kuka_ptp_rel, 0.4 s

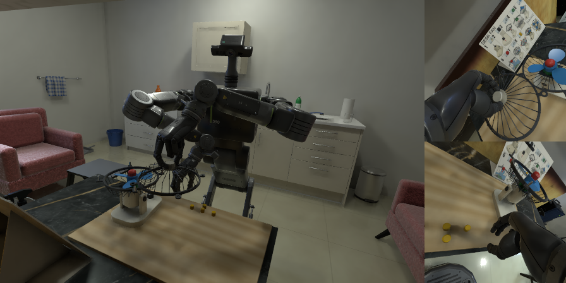R joints 95 14 -124 129 53 -98 158, 326 -92 810, 0 0 -100, 82 -57 0, 26, tips 15 26 124, 23 67 125, 6 67 125, -10 40 66, -22 39 60. L joints 91 16 -75 88 64 -76 39, 544 -42 1025, 0 0 -100, -85 52 0, 24, tips 15 -28 124, 23 -67 125, 6 -67 125, -10 -42 56, -22 -42 51. Torso joints 273. Base. Camera 1086 239 1267, -92 -27 -28, -30 95 6

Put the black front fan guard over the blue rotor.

R: PTP_REL {A1 0.17, A2 0.03, A3 0.14, A4 0.16, A5 0.16, A6 -0.11, A7 0.00}
R: GRIP(26.0)
L: PTP_REL {A1 1.79, A2 -9.31, A3 -2.01, A4 -3.86, A5 -1.90, A6 -1.02, A7 5.92}
L: GRIP(9.1)
SET_torso({t1 -1.1})
